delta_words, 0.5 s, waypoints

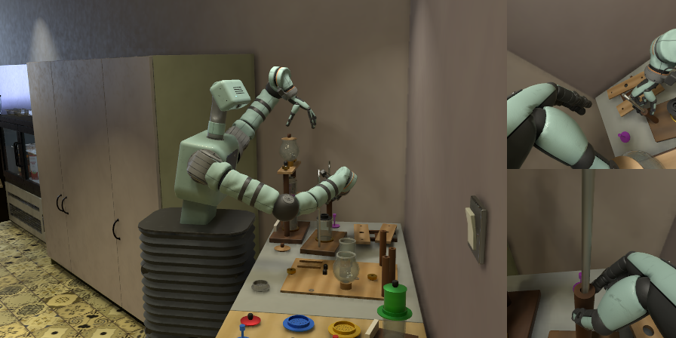R 284 545 2033, -50 75 44, 66 0 75, 8, tips 12 25 104, 13 54 105, 6 38 53. L 176 245 2070, -11 99 0, -99 -11 -5, 81, tips 13 10 103, 18 -89 104, 3 -90 105. Base. Camera 697, -1 20 98, 100 3 0

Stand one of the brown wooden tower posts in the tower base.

R down 28 tipaway 0 close 8t501506499i501494499m500500500 L right 0 tipaway 0
